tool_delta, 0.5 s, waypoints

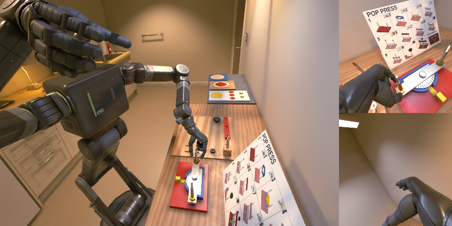R -83 31 262, 91 39 -11, -4 -18 -98, 96, tips 15 -12 123, 21 106 124, 4 106 125, -13 107 122, -28 104 102. L 73 627 648, -21 91 -36, -93 -7 37, 18, tips 15 -24 125, 16 -70 126, 6 -43 74, -10 -40 66, -21 -39 59. Base. Camera 716, -5 50 86, 100 10 0

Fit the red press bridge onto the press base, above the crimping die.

R500499500500500500500 L341453406507506494511t500507500i499493500m500500500r500500499l500500500 B500500500
